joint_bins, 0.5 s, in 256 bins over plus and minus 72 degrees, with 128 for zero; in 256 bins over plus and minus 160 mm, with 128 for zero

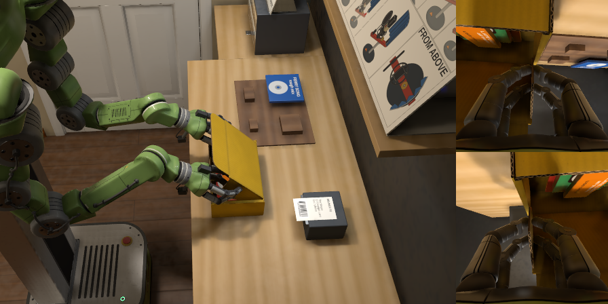R joints -15 -23 29 110 145 70 89, 563 -130 124, 86 -1 -52, 3 100 2, 2, tips 18 -10 147, 18 7 147, -18 9 147, -18 -9 147. L joints -24 -12 14 116 136 75 95, 562 82 119, 85 1 -52, -3 100 -3, 0, tips 18 7 146, 18 -7 146, -18 -7 147, -18 7 147. Torso joints 705. Base. Camera 485 -934 1249, 5 64 -77, 100 -7 1

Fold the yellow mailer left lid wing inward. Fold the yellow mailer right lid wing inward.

128 128 128 128 128 128 128 53 128 118 128 128 138 128 128 137 128 128 118 128 128 128 128 128 128 128 128 0 128 128 128 128 128 128 128 128 128 128 128 128 128 128 128 128
